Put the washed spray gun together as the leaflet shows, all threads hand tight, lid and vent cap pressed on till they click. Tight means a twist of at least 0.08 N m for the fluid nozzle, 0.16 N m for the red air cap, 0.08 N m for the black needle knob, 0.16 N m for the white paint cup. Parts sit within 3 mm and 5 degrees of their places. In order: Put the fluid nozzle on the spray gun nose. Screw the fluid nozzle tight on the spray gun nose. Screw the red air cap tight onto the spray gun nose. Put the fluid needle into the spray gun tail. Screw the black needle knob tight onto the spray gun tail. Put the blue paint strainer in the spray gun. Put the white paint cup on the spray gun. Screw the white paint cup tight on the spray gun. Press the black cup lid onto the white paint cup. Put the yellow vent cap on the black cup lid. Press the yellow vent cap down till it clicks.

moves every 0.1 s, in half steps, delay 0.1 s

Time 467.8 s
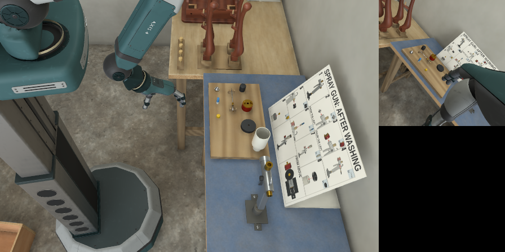C556 R481703406500600501598500518096t515488623i521606624m504606625e495573405

hold
Rm500498500
Ri498500500m500481499
Ri496500500m500456485
Ri495500500m501446462
Rm502460457
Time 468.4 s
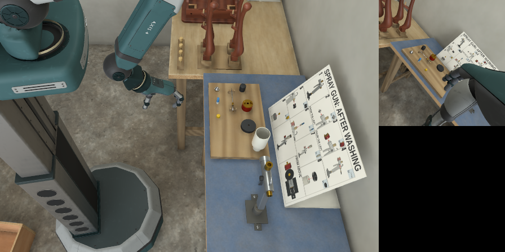C556 R481703406500600501598500518085t515488623i518605624m504571616e495573405

Ri498500500m502484470
Rm501496488
Rm500499494
Rm500500495
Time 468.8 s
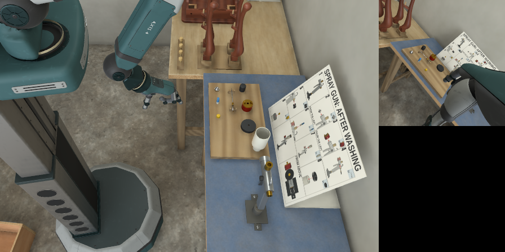C556 R481703406500600501598500518072t515488623i516605624m506544579e495573405

B500500502
B500500509
B500500519
B500500529
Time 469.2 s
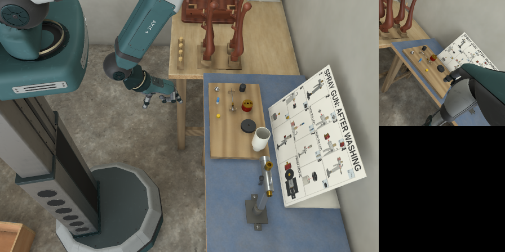C556 R481703407500600501598500519072t515488623i516606624m506544574e495573405

B500500537
B500500545
B500500553
R499500502 B500500561
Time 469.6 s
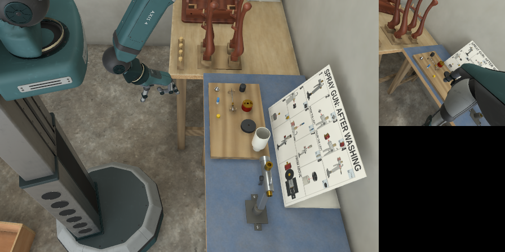C556 R478703416500600501595500530072t515488623i516606624m506544574e493573415

B500500567
B500500572
B500500576
B500500580
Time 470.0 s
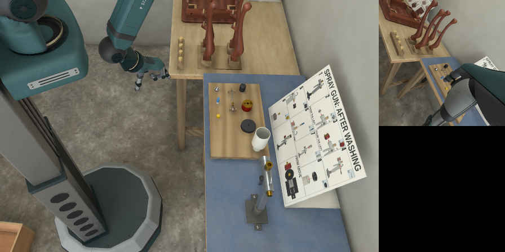C556 R471703432500600501587500549072t515488623i516606624m506544574e485573432

B500500583
B500500584
B500500585
B500500584
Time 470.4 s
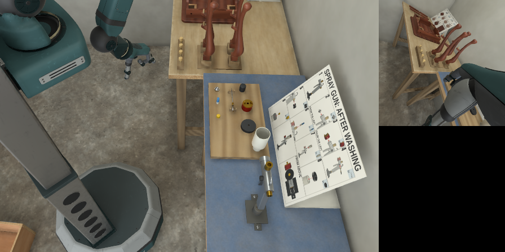C556 R458703447499600500573500568072t515488623i516606624m506544574e472573451

B500500582
B500500578
B500500575
B500500570
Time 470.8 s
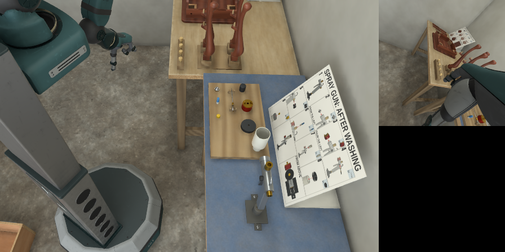C556 R442703459499600500555500584072t515488623i516606624m506544574e455573467

B500500564
B500500557
B500500550
B500500542
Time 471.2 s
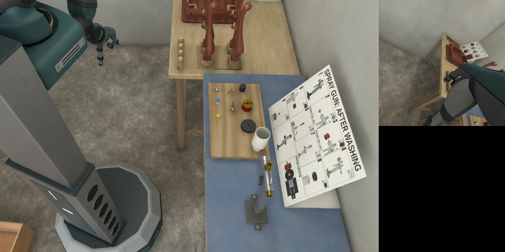C556 R428703466499600500539500592072t515488623i516606624m506544574e438573476

B500500533
B500500524
B500500515
R503500499 B501500506
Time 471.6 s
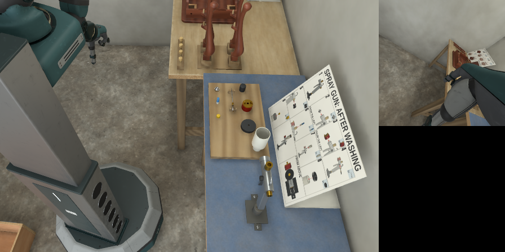C556 R421703468499600500530500595072t515488623i516606624m506544574e429573479

B510500501
B525500499
B541500499
B550500499
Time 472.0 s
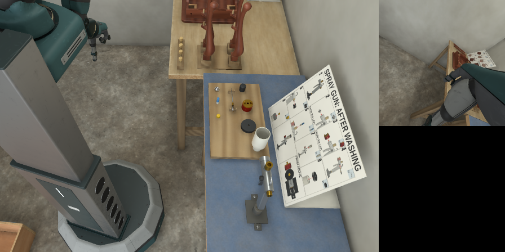C556 R422703473500600501530500595072t515488623i516606624m506544574e430573484

B553500499
B549500499
B539500500
B523500500
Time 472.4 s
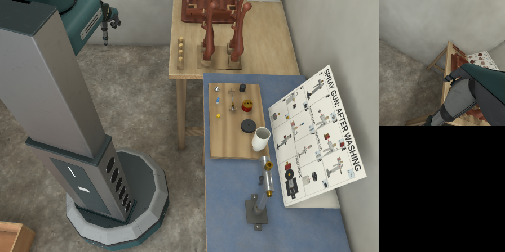C556 R429703495499600500530500595072t515488623i516606624m506544574e436573504

hold
hold
hold
hold
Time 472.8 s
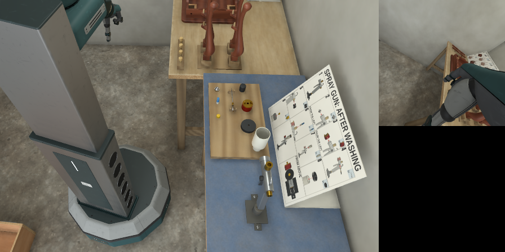C556 R430703498499600500530500595072t515488623i516606624m506544574e438572509

hold
hold
hold
hold
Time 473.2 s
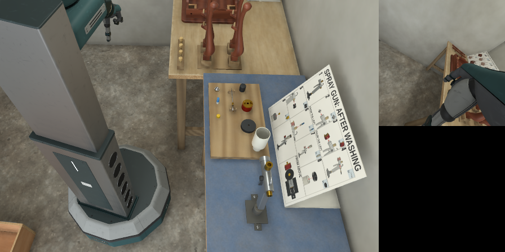C556 R430703498499600500530500595072t515488623i516606624m506544574e438573509

hold
hold
R500504500
R500510500e500510500
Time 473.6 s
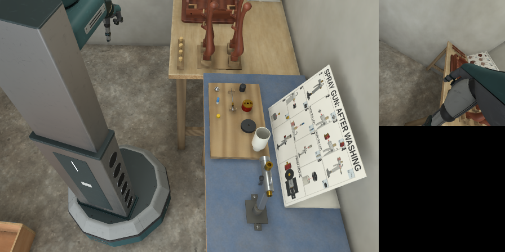C556 R430703498499600500530500595072t515488623i516606624m506544574e438573509

R500518500e500518500
R500526500e500526500
R500534500e500534500
R501542498e500542500
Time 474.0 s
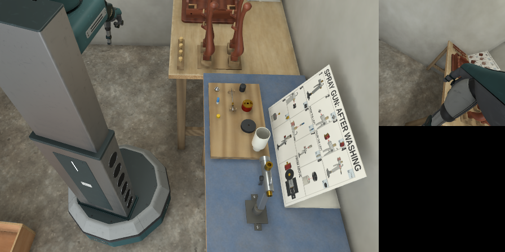C556 R430708498499600500530500595072t515488623i516606624m506544574e438576510

R501548498e502550501
R500548500e501550503
R500544500e499544502
R500542500e500542500
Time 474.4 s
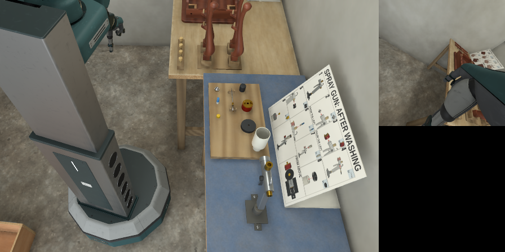C556 R430718498499600500530500595072t515488623i516606624m506544574e438586510

R500542500e500542500
R500542500e500542500
R500542500e500542500
R500540500e500540500
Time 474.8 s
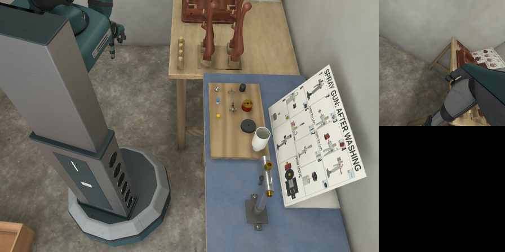C556 R430727498499600500530500595072t515488623i516606624m506544574e438596510

R500538500e500538500
R500538500e500538500
R500540500e500538500
R500542500e500542500
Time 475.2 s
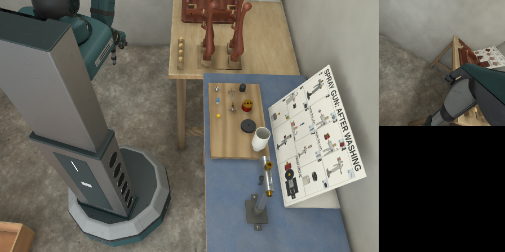C556 R430735498499600500530500595072t515488623i516606624m506544574e438604510

R500542500e500542500
R500540500e500540500
R500540500e500540500
R500540500e500540500
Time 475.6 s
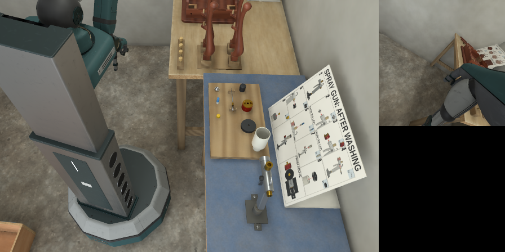C556 R430744498499600500530500595072t515488623i516606624m506544574e438613510

R500540500e500538500
R500542500e500542500
R500540500e500540500
R500538500e500538500
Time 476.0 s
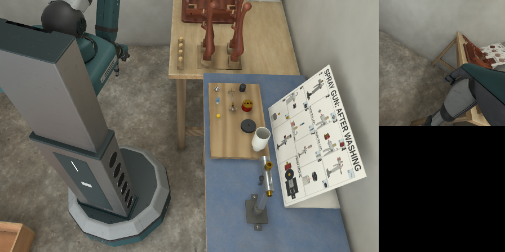C556 R430753498499600500530500595072t515488623i516606624m506544574e438621510

R500540500e500540500
R500542500e500542500
R500542500e500542500
R500540500e501540498
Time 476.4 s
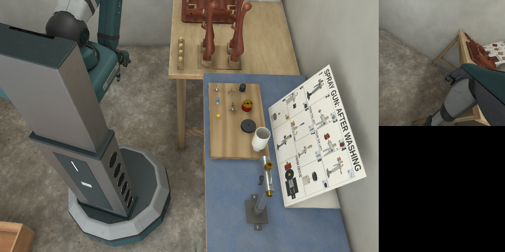C556 R430761498499600500530500595072t515488623i516606624m506544574e438630510

R500544500e500544500
R500544500e500544500
R500544500e500544500
R500544500e500544500
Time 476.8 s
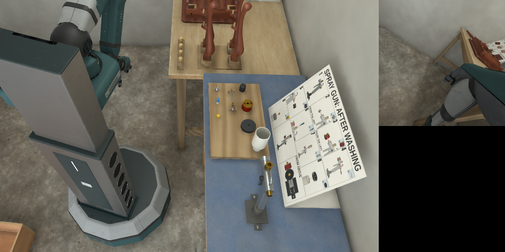C556 R430770498499600500530500595072t515488623i516606624m506544574e438639510

R501544498e501544498
R500538500e501536498
R500530500e500528496
R500520500e499520497
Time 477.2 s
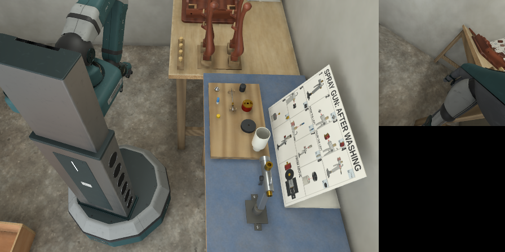C556 R430779498499600500530500595072t515488623i516606624m506544574e438648510

R501514498e501512498
hold
hold
hold
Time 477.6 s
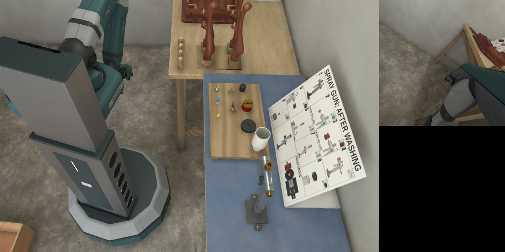C556 R430781498499600500530500595072t515488623i516606624m506544574e438651509

hold
R502498504t500501500i500499500
R514484520500498496500t500512501i500489501
R530464539498494492500t500514501i500487501
R547442554497490486500t500514501i500485501
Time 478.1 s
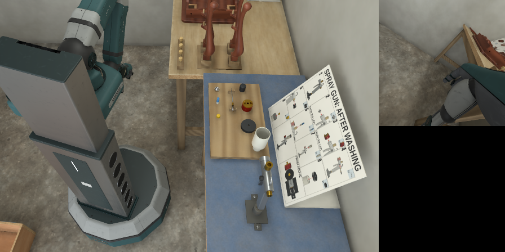C556 R432780499501600500530500596066t515492624i516601625m506544574e438648508

R560424564496488484500t500513500i500486500
R568414562495488481500t500513500i500487500
R571410552492488481500t500513500i500488500
R575406535490488482500t500511500i500489500
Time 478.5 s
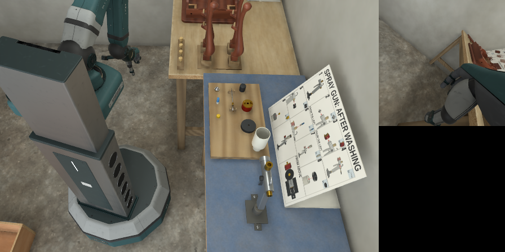C556 R444765512512599498522500598038t515510624i516582625m506544574e439625495

R579404517488488481500t500509500i500495500
R582406495483488481500t500502500i500496500
R584412473480490483500t500502500
R581424450475492487500i500497500
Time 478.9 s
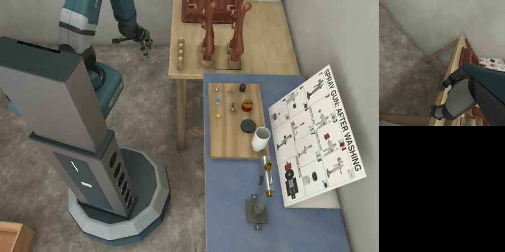C556 R460745515525596491513506599022t515521625i516573625m506544574e438606475

R580436432474492489500t500506499i500494499m500500498
R580452417473494491500t500502500i500498500m500499500
R580466408475494492500i499501500m500500501
R588482408479496488500
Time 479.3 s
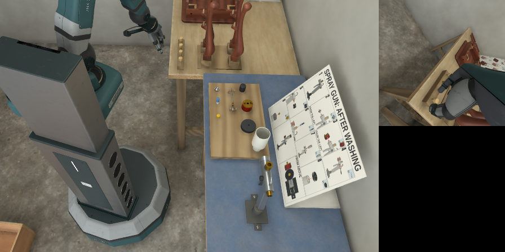C556 R476731502534591476508523597017t515524624i516568625m506544573e435597456

R596498413487498483500
R606520428497502475500i500501500
R611536443504504465500
R610548452511506455500
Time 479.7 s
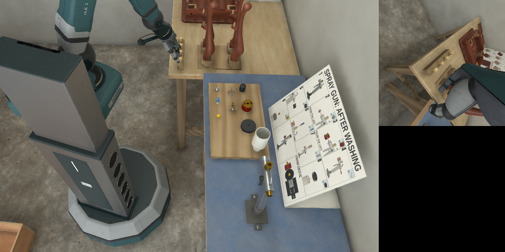C556 R495730486544584468510530595019t515523624i515570625m506544574e440597451

R603550457515508448500
R591550452519510441500
R579546449518512439500
R560542447514512445500
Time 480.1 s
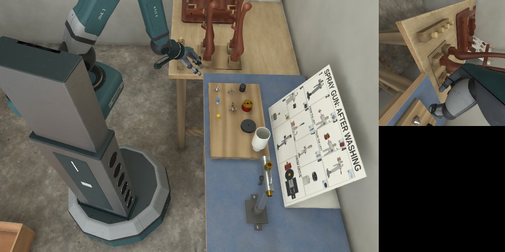C556 R517738477569567473523515596019t515523624i515571625m506544574e462609456

R538534453508510458500
R517522468505506475500
hold
hold
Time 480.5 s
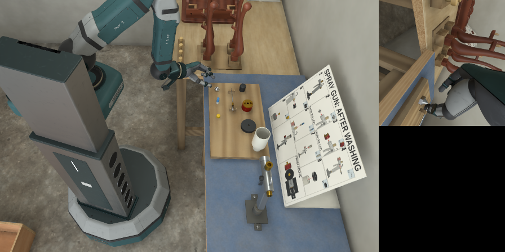C556 R526744468584546471532500595019t515523624i515571625m506544574e480628457

hold
hold
R512518491504504498500
R524534484509508496500
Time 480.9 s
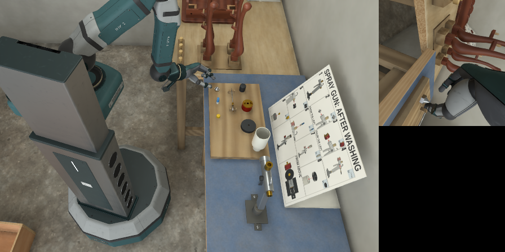C556 R526744468584545471532500595019t515523624i515571625m506544574e480629457

R526540483509508496500
R523532488505506499500
R513520494
hold
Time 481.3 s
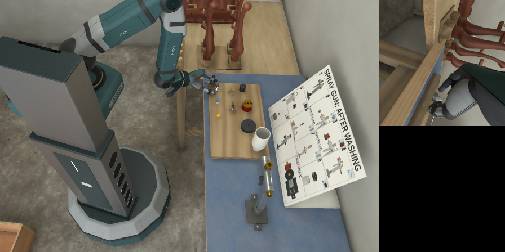C556 R531751465584545469537494593019t514523624i515571625m506544574e486638456

R500504500500500500500
R500502500t504505500i500496500
hold
Rt503505500i500495500
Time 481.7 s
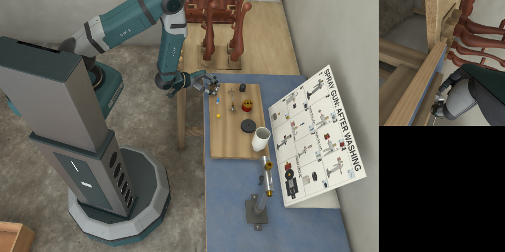C556 R532752464584545469538494592018t512524624i515571625m506544574e487638456

Rt503505500i500495500
Rt503505500i500495500
Rt503501500i500498500
Rt504504499i501495498m500500499
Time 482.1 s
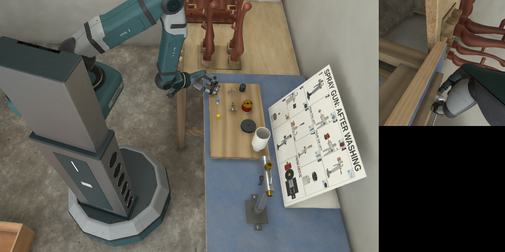C556 R532752464584545469538494592012t512528624i515566626m506544574e487638456

Rt504508498i502491497m500500497
Rt504510497i502490497
Rt503508498m500500497
Ri501491498m500500497
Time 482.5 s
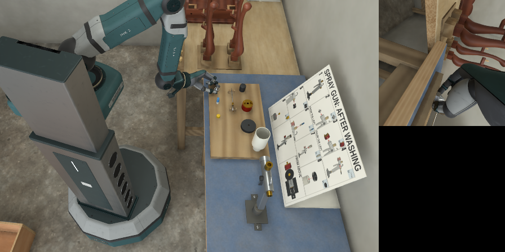C556 R532752464584545469538494592008t513532623i516564625m506544572e487638456

Rm500500497
Rm500500497
hold
R500496500m500500497
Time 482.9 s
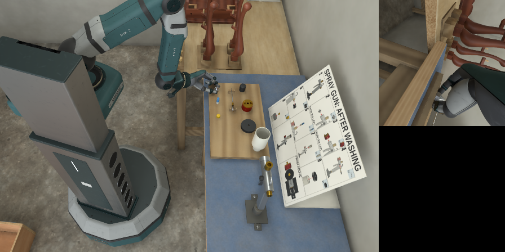C556 R532752464584545469538494592007t513532623i515564625m506544568e487638456

R501488498t503506499i501492498m500500497
R501484498t502505499i501494498m500500497
R501486498t500502500i500497500
R507492497i500498500m500500501
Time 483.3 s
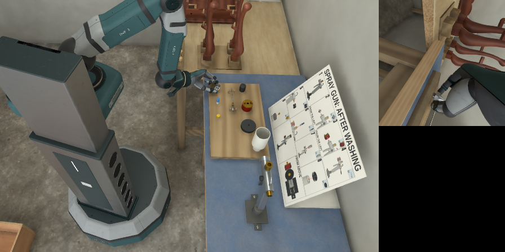C556 R532750464584545469538494592008t514531624i515563625m507544565e486636456

R514496497500502500500m500500502
R514500497t500504499i501496499m500500503
R511504497500502500500
R507506497
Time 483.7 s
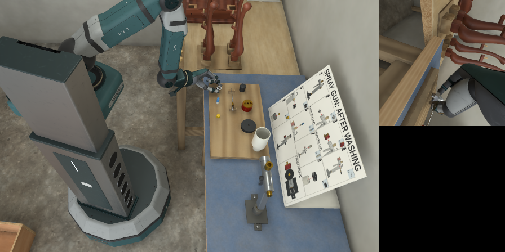C556 R534749464583545468539494592009t514530624i515564625m507544566e485635455

R503504499t500503499i500497499
R500504500t500501500i500499500
R500506500t501499500i500501500m500500499
Rt501498500
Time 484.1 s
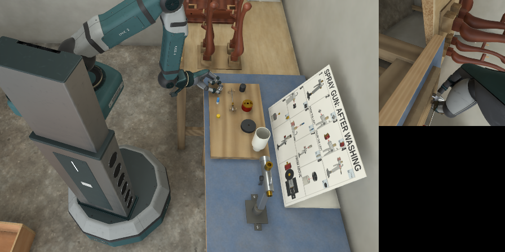C556 R535750463583545467539494592009t513530624i515564625m507544567e486636454

hold
Rt501504500m500500508
hold
hold
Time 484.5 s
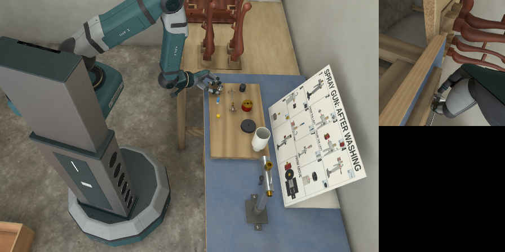C556 R535751463583545467539494592010t514529624i516565625m507544568e486637454

Rt501501499i500496499m499500501
Rt501505498i501492498m500500497
Ri501491498
Rt501506499m500500497
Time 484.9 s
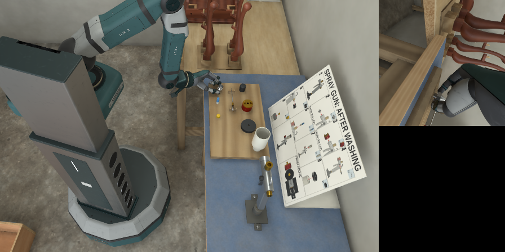C556 R535751463583545467539494592008t515531624i516564625m506544573e486637454

Ri501494499m500500497
Rm500500497
Rm500500497
hold
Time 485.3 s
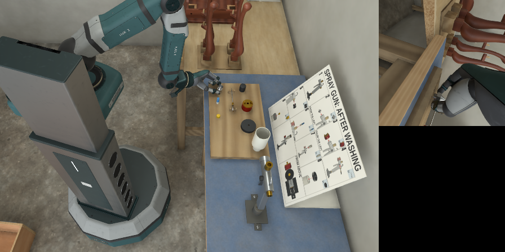C556 R535751463583545467539494592008t515531624i516564625m507544569e486637454

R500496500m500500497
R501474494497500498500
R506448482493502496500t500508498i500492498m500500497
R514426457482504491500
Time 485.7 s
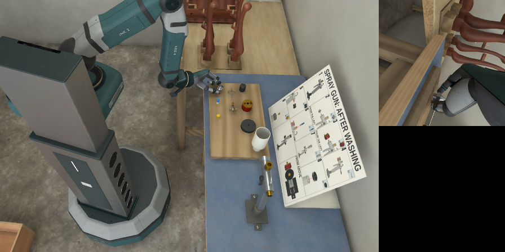C556 R535749463583544467539495592008t515531624i516564625m507544566e485635454

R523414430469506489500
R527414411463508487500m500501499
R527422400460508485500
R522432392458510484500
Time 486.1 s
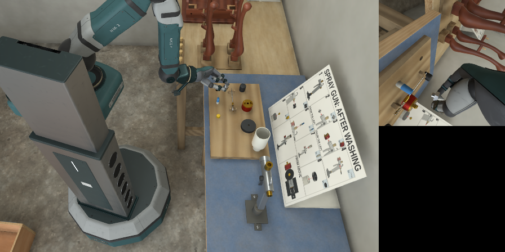C556 R539732450585531457542509590008t514531624i515563625m507544564e478620445

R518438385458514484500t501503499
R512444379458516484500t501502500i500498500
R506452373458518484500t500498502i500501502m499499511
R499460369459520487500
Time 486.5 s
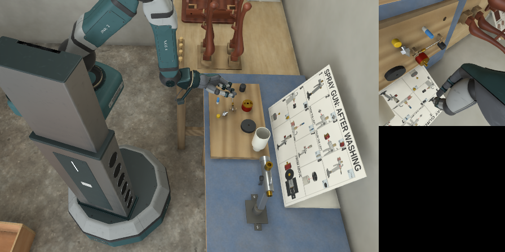C556 R543717427583507444552530580000t515539622i516556624m507545563e472613433

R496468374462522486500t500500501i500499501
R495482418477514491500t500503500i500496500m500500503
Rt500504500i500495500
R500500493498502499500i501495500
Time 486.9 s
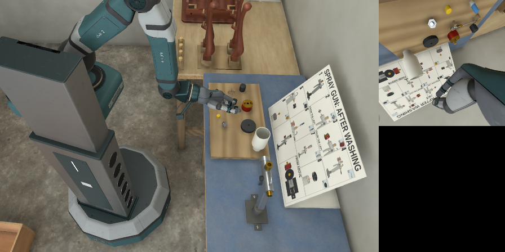C556 R542710404575486435564544564000t515538624i516556626m506544574e472613423

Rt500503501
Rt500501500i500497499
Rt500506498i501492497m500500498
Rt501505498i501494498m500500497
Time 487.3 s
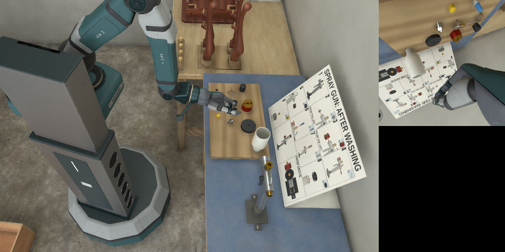C556 R542710403574485435564544563000t515540625i517552626m506543574e472613423

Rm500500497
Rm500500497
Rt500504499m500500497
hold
